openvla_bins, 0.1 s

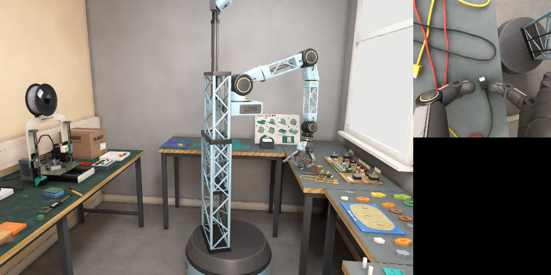R 663 201 1965, -16 99 5, -94 -17 30, 24, tips 0 -25 158, 30 125 157, 0 23 160, -30 121 160. Base. Camera 635, 0 -98 -21

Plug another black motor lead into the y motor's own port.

128 120 126 128 128 128 40 128 128 128 128 128 128 128 128 128 128 128 128 128 128 128
